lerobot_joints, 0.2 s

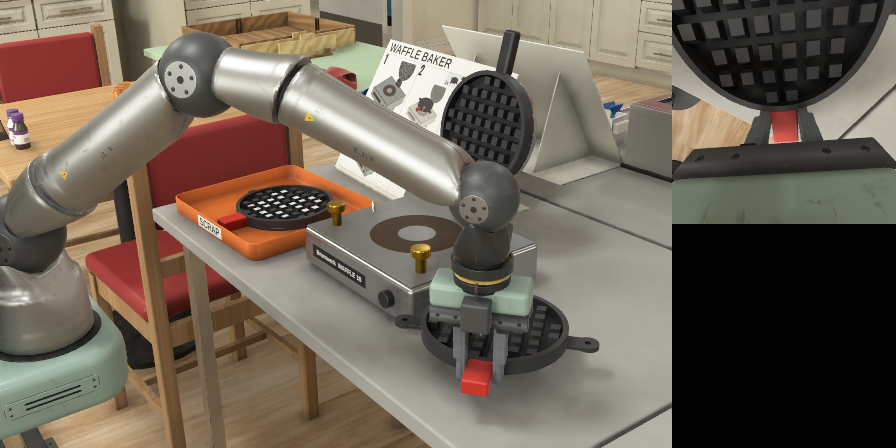R joints 49 47 -9 68 9 66 -97, 423 -521 54, 3 2 -100, 61 -79 0, 32. Torso joints 368. Camera -157 -1135 607, 49 78 -40, 83 -55 -4
{"j1.pos": 49.5, "j2.pos": 47.0, "j3.pos": -8.7, "j4.pos": 67.7, "j5.pos": 9.0, "j6.pos": 65.9, "j7.pos": -96.9, "grip.pos": 29, "t1.pos": 367.9}

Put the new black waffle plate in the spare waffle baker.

{"j1.pos": 50.4, "j2.pos": 46.6, "j3.pos": -8.2, "j4.pos": 67.7, "j5.pos": 10.1, "j6.pos": 66.4, "j7.pos": -97.3, "grip.pos": 0, "t1.pos": 368.1}
